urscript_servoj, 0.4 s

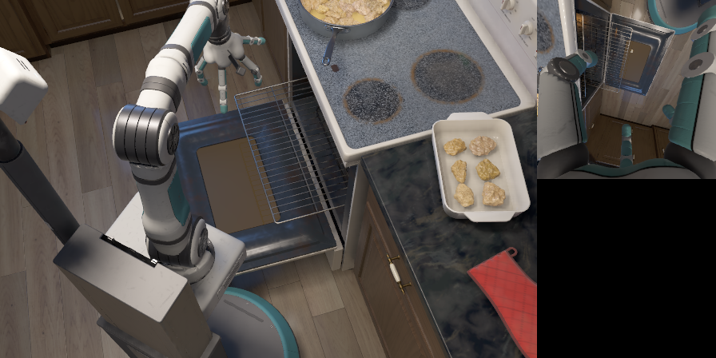R joints -17 -1 105 -5 70 -76, 504 120 1184, 11 -5 -99, -7 100 -5, 131, tips 0 -74 147, 113 -37 129, 43 59 147, -43 59 147, -113 -37 129. Torso joints 676. Camera -311 -507 2332, 43 29 -85, 49 -87 -5
servoj([-0.3039, -0.0170, 1.8388, -0.0818, 1.2236, -1.3181])
rq_move(44)
set_thumb([0.000, -0.074, 0.147])
set_index([0.113, -0.037, 0.129])
set_middle([0.043, 0.059, 0.147])
set_ring([-0.043, 0.059, 0.147])
set_little([-0.113, -0.037, 0.129])
set_torso([0.676])

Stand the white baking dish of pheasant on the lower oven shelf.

servoj([-0.0998, 0.0090, 1.8706, -0.1741, 1.1268, -1.5451])
rq_move(90)
set_thumb([0.000, -0.064, 0.147])
set_middle([0.032, 0.045, 0.147])
set_ring([-0.032, 0.045, 0.147])
